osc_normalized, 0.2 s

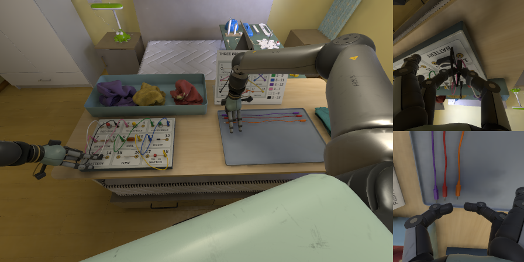R 583 -360 62, 0 0 -100, -99 11 0, 18, tips 0 -19 129, 23 102 129, 0 17 130, -23 102 129. L 575 356 85, 32 -40 -86, 75 66 -2, 5, tips 0 13 144, 23 -78 145, 0 -10 146, -23 -79 145. Base. Head -19 54. Camera 125 -23 684, 55 -19 -81, -32 -95 0

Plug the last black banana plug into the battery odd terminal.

[0.002, -0.001, -0.002, 0.000, 0.000, 0.000, 0.70, 0.000, 0.000, 0.000, 0.000, 0.000, 0.000, 0.000, 0.000, 0.000, 0.000, 0.000, 0.000, 0.012, -0.016, -0.024, 0.000, 0.000, 0.000, 1.00, 0.000, 0.000, 0.000, 0.000, 0.000, 0.000, 0.000, 0.000, 0.000, 0.000, 0.000, 0.000, 0.000, 0.000, 0.000, 0.000, 0.000]
